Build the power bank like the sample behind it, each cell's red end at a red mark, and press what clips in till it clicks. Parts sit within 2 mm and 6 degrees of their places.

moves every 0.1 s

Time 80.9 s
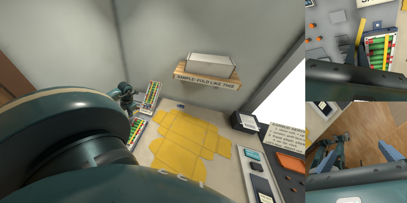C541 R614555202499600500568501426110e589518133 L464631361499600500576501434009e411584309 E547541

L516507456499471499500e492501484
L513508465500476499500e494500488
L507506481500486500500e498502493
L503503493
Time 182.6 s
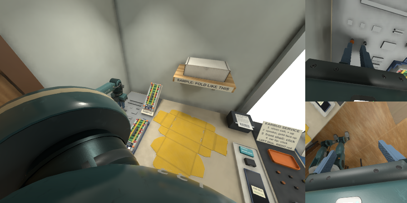C541 R614555202499600500568501426110e589518133 L437645398501600499594499465021e419575327 E547541

L495503504
hold
hold
hold
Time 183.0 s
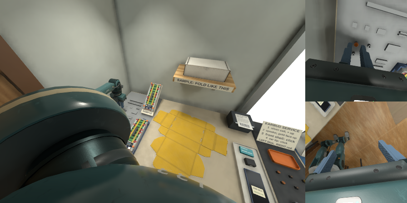C541 R614555202499600500568501427110e589518133 L436645399500600499594499465021e420575328 E547541

L500506500
L501511499
L501512499
L500509500
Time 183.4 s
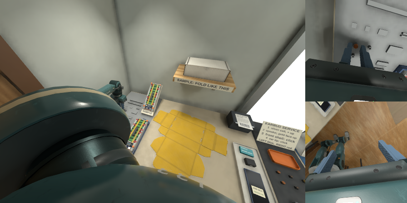C541 R614555202499600500568501427110e589518133 L436649399500600499594500465021e421577327 E547541

hold
hold
hold
L500500500500500500485
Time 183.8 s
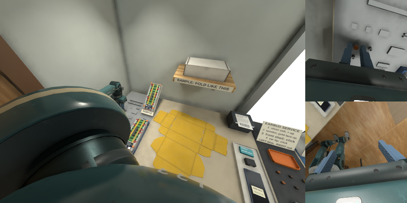C541 R614555202499600500568501427110e589518133 L436650399500600499594500465021e421577328 E547541

hold
hold
hold
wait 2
L500497500
